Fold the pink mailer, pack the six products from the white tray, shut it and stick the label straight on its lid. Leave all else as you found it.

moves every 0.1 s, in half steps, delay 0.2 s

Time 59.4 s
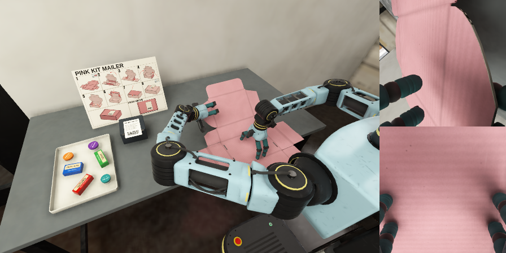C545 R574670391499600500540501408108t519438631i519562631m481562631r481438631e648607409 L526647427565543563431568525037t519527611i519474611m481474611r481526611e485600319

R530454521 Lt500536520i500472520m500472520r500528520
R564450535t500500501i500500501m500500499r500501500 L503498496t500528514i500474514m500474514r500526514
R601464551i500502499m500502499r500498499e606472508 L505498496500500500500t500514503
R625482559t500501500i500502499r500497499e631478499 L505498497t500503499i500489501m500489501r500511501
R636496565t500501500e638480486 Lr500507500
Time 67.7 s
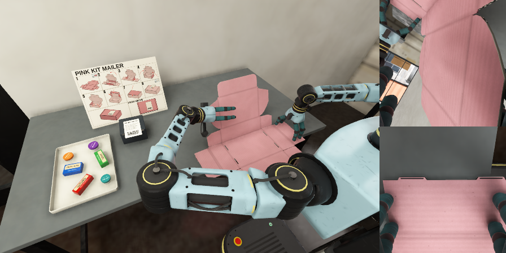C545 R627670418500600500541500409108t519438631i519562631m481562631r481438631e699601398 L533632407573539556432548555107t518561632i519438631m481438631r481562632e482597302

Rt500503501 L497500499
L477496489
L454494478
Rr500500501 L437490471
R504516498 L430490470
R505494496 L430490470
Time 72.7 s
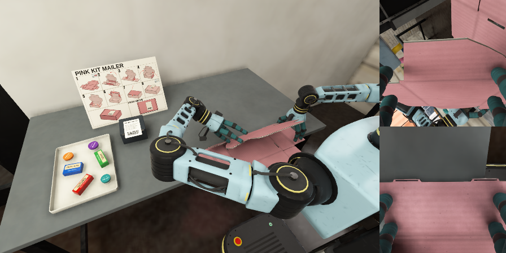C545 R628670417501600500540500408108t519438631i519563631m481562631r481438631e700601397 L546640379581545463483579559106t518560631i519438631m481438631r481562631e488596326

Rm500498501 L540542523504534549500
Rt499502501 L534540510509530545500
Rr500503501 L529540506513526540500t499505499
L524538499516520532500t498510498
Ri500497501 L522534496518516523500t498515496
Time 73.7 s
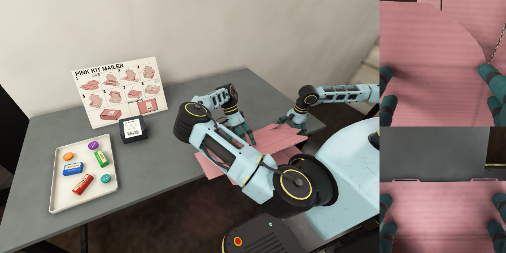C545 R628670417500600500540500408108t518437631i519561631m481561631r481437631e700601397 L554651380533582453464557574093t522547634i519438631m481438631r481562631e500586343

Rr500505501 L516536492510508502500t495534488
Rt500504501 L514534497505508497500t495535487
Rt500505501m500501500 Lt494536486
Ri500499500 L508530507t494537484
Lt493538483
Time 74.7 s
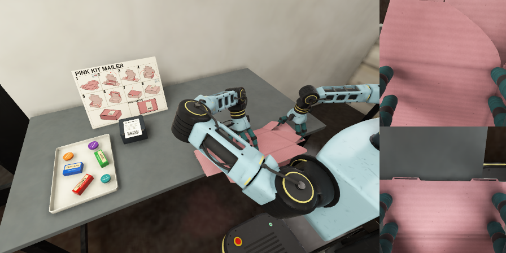C545 R628670416500600500539500408107t519438631i519562631m481561631r481439631e700602397 L556653378524588460461546579108t517563631i519438631m481438631r481562631e499583342

Lt496526485
Lt497526486r500497501
Rt499504501 L501522515491506487500
L496514524484504481500t497525487
L493508530478504477500r500496502
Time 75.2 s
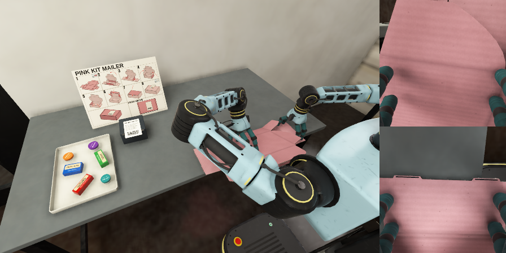C545 R628670416500600500539500408107t519439631i519563631m481562631r481439631e700602397 L556653378525588460461547579112t517566629i519438631m481438631r481564630e499583342

Rt499503501i500497501r500502501 L489506532477504476500t498520489r500495502
L489504532477504476500t502499500i500505501m500505501r500493502
Ri500496501 L488502530477502476500t502488504i500512503m500512503r500487503
Rt498502502m500501501r500502502 L485494529475496472500t502484505i500519504m500519504r500482503
L481482520476488465500t501499500i500496499m500496499r500505498
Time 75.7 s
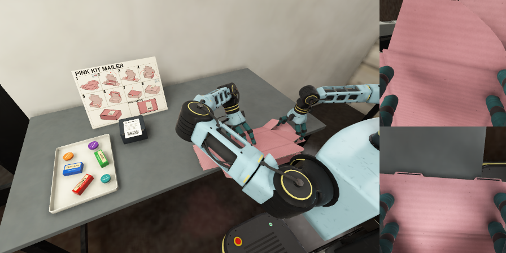C545 R628670416500600500538501408107t519440631i519563631m481562631r481439631e701601397 L554651384535578449468562572104t517563631i519442632m481442632r481557633e503588347

Rt499500501i500495502r500501501 L476472510479476457500
Ri500494502m500499501r500500501 L467464501483468451500t501506498r500512497
Rt499499500r500499500 L459460489488462448500t501504499
Rt499499500i500494502m500498501 L453458476494458447500
Rt500498499m500498500r500499499 L458458465509460455500t501500500e429508395
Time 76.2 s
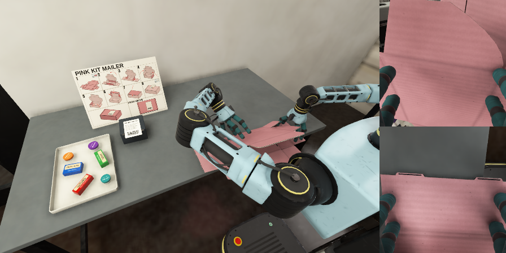C545 R628670417499600501540501408106t518441632i519563631m481563631r481440633e701601397 L549643386565555448479579557108t518564630i519439632m481439632r481561631e498595342

Ri500494502 L469458455528466466500t501498501
Rt500498499m500498500r500499499 L481464456547476486500t501498501
Ri500494501r500499499 L492476461558486501500t500497501
Rt500498500i500494502 L498488472562492514500
Rt500498500i500494502m500498501r500499500 L502496481562494521500
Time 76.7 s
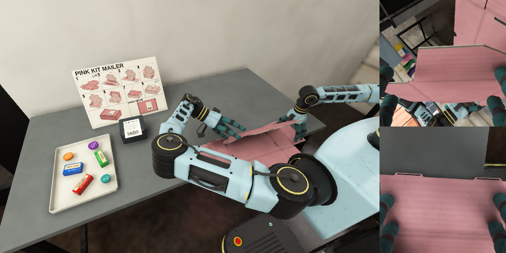C545 R628670417500600501540500408107t518439631i519562631m481562631r481439631e701601397 L543635378585547476482568571109t519563631i519439631m481438631r481561631e484595317

L501498488560492526500t500498500
L498500496560490526500
L490498507560488522500
L480492519562486517500
L476486538546480504500
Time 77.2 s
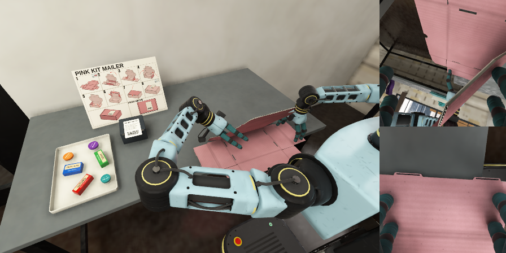C545 R628670416500600500540500408107t518438631i519562631m481562631r481438631e701601397 L542635376575566509468524592106t519561631i519439631m481438631r481561631e482593297

L477484558521470488500t500501500
L484486568497466475500
L488490566486466471500
L491494558485470474500
Rt500498499 L493496550486474476500e496500524
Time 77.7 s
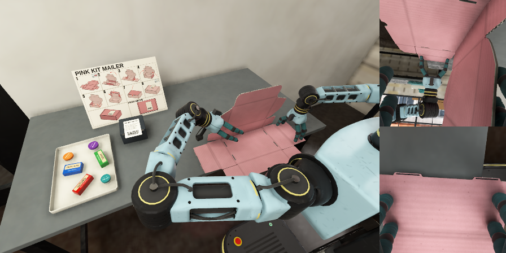C545 R628670416500600500540500408107t518438631i519562631m481562631r481438631e701601397 L538631387574557535450512586107t519562631i519439631m481438631r481561631e482594294

Ri500494501 L495498545489476478500e497498521
L494500538491480482500
L496502533493484486500
L496504529492486488500
L497504526492486488500
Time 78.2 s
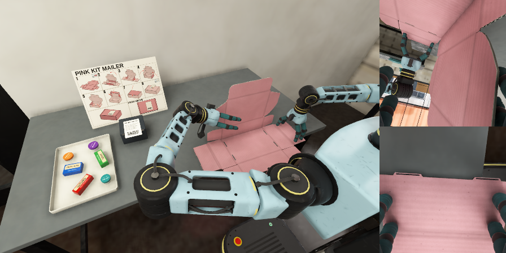C545 R628670416500600500540500408108t518437631i519562631m481562631r481438631e701601397 L536630396576549543440528575107t519562631i519439631m481438631r481561631e481594298

Rt501500500 L495504527492486488500
L495502527494486487500
Ri500495502 L497504526495486489500
L496504524495488489500
L497504521495488489500
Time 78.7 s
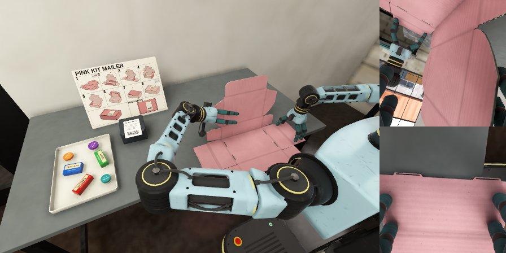C545 R628670416500600500540500409108t519438631i519562631m481562631r481438631e701601397 L535631402576544548436537567107t519562631i519439631m481438631r481561631e482595301

L495504522495488489500
L497506521493488490500
Rt500501500i500494502 L496506524493488490500
Rt500501501 L498506523493488490500
Ri500494503 L498504519496490493500
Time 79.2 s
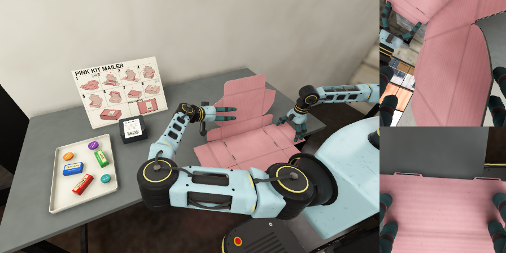C545 R628670417500600500540500409108t519438631i519562631m481562631r481438631e701601397 L534632407575540553433546559107t519562631i519439631m481438631r481561631e482596303

L499502512498494496500
L500502504
hold
hold
Rt499501500m500498500
hold
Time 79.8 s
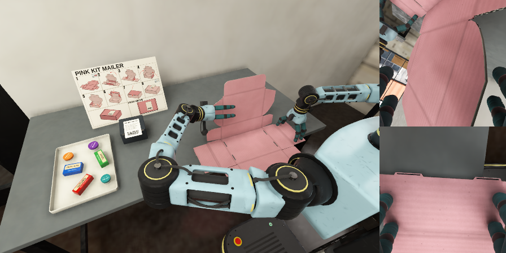C545 R628670417500600500540500409108t518438631i519562632m481562631r481438631e700601397 L533632409574539556433549555107t519562631i519439631m481438631r481561631e482597304

Ri500493501 L502500504
L501502506
hold
Rm500498501 L503502505
Rt500501501
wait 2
L469500491
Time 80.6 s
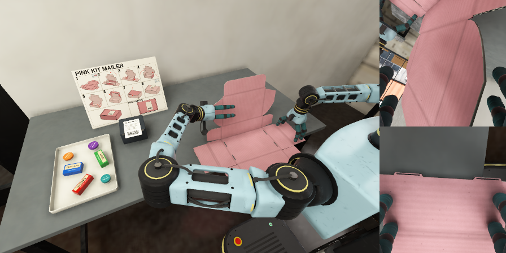C545 R628670417500600500540500408108t518438631i519562631m481561631r481438631e701601397 L534632409574539556432549555107t519562631i519439631m481438631r481561631e482597305

L437500480
R503522501498498501500i500493503r500500501 L414502469
R502522499498494501500 L414502464
R502522499498492501500 L432502451
R502522499500490500500t500502500m500499501 L454500433
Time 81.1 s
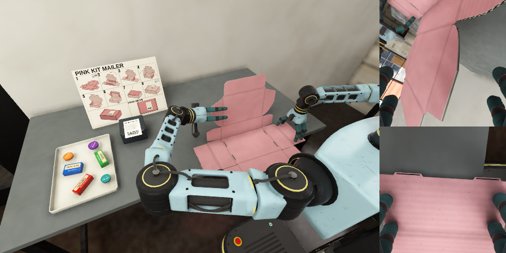C545 R628670416500600500541500409108t519438631i519562631m481561631r481438631e701601397 L521632404573539556432549555107t519562631i519439631m481438631r481561631e482597299

R504522498500490500500r500501500 L479500417
R504522498498488501500t499502500 L498500414
Ri500492502m500499501 L508500438
R505518497 L507500470
R506502499
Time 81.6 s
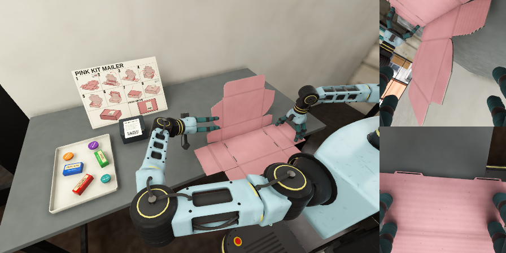C545 R628670416500600500545500411108t519438631i519562631m481561631r481437631e701601397 L515632388573539556432549555107t519562631i519439631m481438631r481561631e483596283

R504480500t498503501r500503501
R504448500
R503424496t499501501i500498501e504472498
R502436495t501499500i500504499m500501499r500500499
R501466497i500506498r500499499
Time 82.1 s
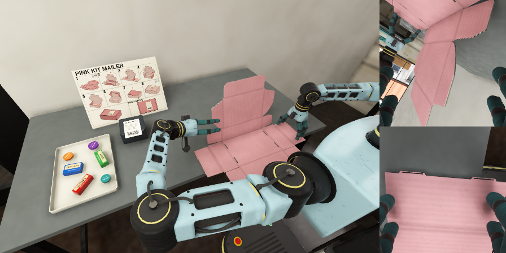C545 R629663417500600499547500412099t517440631i519555633m481561632r481439632e702599396 L515632387574539556432549555107t519562631i519439631m481438631r481561631e483596282

L502500499
Rt500499500r500499500
hold
hold
hold
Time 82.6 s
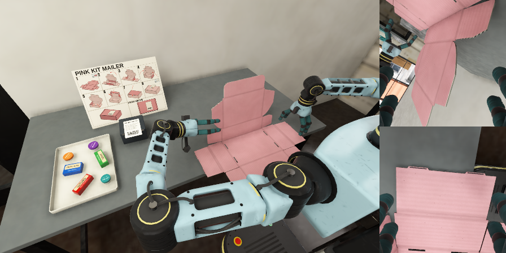C545 R628659416500600499547500412107t518438631i519561631m481562631r481438631e702597396 L515632387574539556433549555107t519562631i519439631m481438631r481561631e483596282

L500500496
L499500494
hold
hold
hold
hold
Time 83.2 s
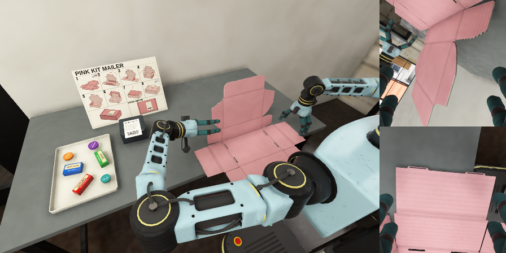C545 R628659416500600499547500412107t518438631i519561631m481562631r481438631e702597396 L515632386574539556433549555107t519562631i519439631m481438631r481561631e483596281

B494500500
B481500500
L504496494 B465500500
B453499500
B447499500
B448500501
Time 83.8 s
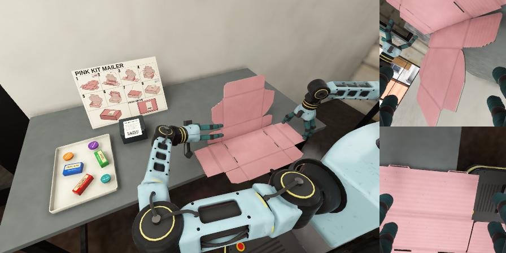C545 R633659405500600499547500412107t518438631i519561631m481562631r481438631e708597384 L520632375574539555433549555107t519562631i519439631m481438631r481561631e489596269

B456500501
B471500500
B487500500
hold
R498504505
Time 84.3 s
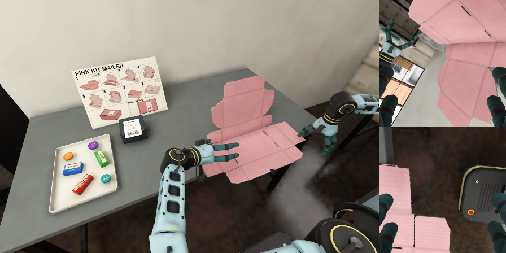C545 R641658386500600500547500412107t518438631i519561631m481562631r481438631e714597367 L528632356573539556432549555107t519562631i519439631m481438631r481561631e496596252

hold
hold
hold
hold
hold
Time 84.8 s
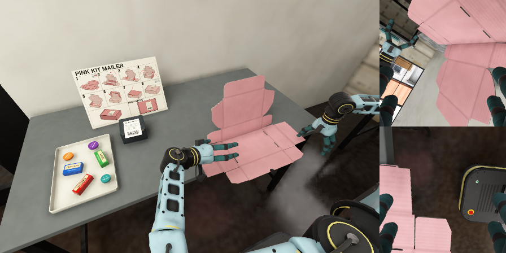C545 R641659387500600500547500412107t518438631i519561631m481562631r481438631e715597367 L527632357573539556432549555107t519562631i519439631m481438631r481561631e496596251

R460500513500534500500 L518516505499514525500t500494500i500505500m500505500r500494500
R418498524500568500500 L537532507500526551500t500488500i500511500m500511500r500488500
R386498536500592500500 L549546509500536569500t500488500i500511500m500511500r500488500
R379500539500598500500 L550550511500538573500t500488500i500511500m500511500r500489500
R378500537502598499500 L552548510501538575500t500488492i500510497m500511497r500489494
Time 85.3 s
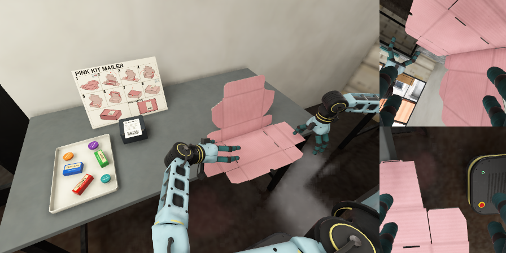C545 R630659391500600499517499401107t518438631i519561631m481562631r481438631e704598374 L532637358569556547430533564088t519551631i519447632m481447632r481552631e495596256

R380498536503598501500 L553546508501538575500t500488487i500511491m500511491r500488488
R382496536503598501500e381502525 L556548506501536575500t500484483i500513486m500513486r500483483
R380498536503600501500e374502515 L558552505501536575500t500487486i500515483m500515483r500486484e500486591
R381498538503600501500e371500505 L569558500503532579500t500494494i500513486m500513486r500490489e509484600
R382502537503596501500 L581562492507526579500t500497497i500505494m500505494r500496495
